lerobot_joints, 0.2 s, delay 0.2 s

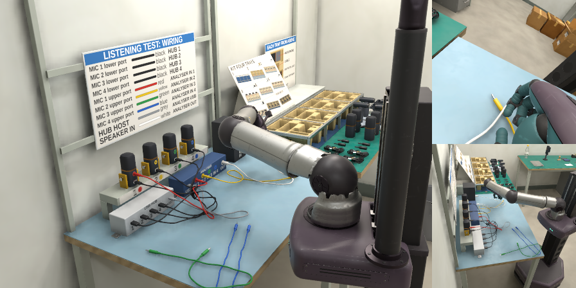R joints 33 83 -74 54 39 91 124, 263 -542 46, -6 -18 -98, -93 38 -1, 8, tips 17 30 107, 18 63 108, 6 44 74, -10 40 66, -21 40 59. Torso joints 625. Base. Camera 62 1009 729, 26 -90 -35, -96 -27 -4
{"j1.pos": 32.8, "j2.pos": 83.4, "j3.pos": -74.5, "j4.pos": 54.0, "j5.pos": 39.0, "j6.pos": 91.1, "j7.pos": 123.6, "grip.pos": 8, "thumb_x.pos": 17.2, "thumb_y.pos": 30.4, "thumb_z.pos": 106.9, "index_x.pos": 17.9, "index_y.pos": 63.3, "index_z.pos": 108.1, "middle_x.pos": 6.1, "middle_y.pos": 43.7, "middle_z.pos": 74.3, "ring_x.pos": -9.7, "ring_y.pos": 40.4, "ring_z.pos": 66.1, "little_x.pos": -21.5, "little_y.pos": 39.6, "little_z.pos": 59.1, "t1.pos": 625.2, "forward.pos": 0.0, "left.pos": 0.0, "turn_left.pos": 0.0}

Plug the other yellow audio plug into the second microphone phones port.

{"j1.pos": 35.9, "j2.pos": 84.3, "j3.pos": -74.5, "j4.pos": 54.6, "j5.pos": 43.3, "j6.pos": 99.4, "j7.pos": 135.1, "grip.pos": 8, "thumb_x.pos": 17.1, "thumb_y.pos": 30.3, "thumb_z.pos": 106.9, "index_x.pos": 17.2, "index_y.pos": 63.4, "index_z.pos": 108.0, "middle_x.pos": 6.0, "middle_y.pos": 43.7, "middle_z.pos": 74.4, "ring_x.pos": -9.7, "ring_y.pos": 40.4, "ring_z.pos": 66.2, "little_x.pos": -21.3, "little_y.pos": 39.6, "little_z.pos": 59.1, "t1.pos": 625.2, "forward.pos": 0.1, "left.pos": 0.0, "turn_left.pos": 0.0}
